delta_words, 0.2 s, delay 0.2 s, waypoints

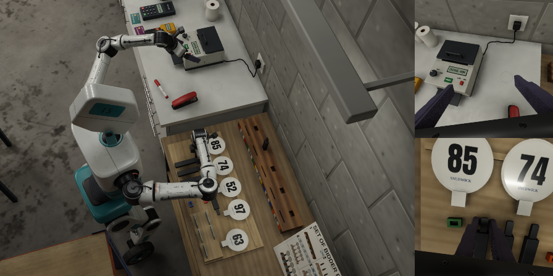R 34 2038 983, 0 100 0, 30 0 -95, 24. L -23 1697 1416, 48 79 39, 63 0 -78, 128. Base. Camera 2058, 4 88 48, 100 -4 0

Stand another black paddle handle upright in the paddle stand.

R right 1 up 1 tipaway 0 close 22 L right 0 tipaway 0 B500500500
